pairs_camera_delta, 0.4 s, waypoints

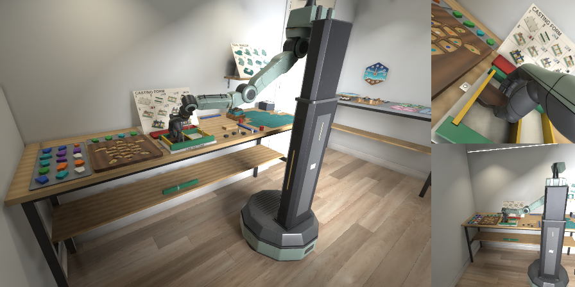R -234 -37 1208, -5 91 42, -60 -36 71, 38, tips 20 27 149, 30 85 150, 8 84 150, -14 52 67. Base. Camera 488, 1 -92 -39

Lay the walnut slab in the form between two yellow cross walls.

position x=+1 y=+2 z=+2 rotation rx=+0.3 ry=+0.0 rz=-0.1 grip=+2 thumb thumb_x=+0 thumb_y=-1 thumb_z=+0 index index_x=+0 index_y=+1 index_z=+0 middle middle_x=+0 middle_y=+1 middle_z=+0 ring ring_x=+0 ring_y=+0 ring_z=+0 | base forward=+0 left=+0 turn_left=+0.0
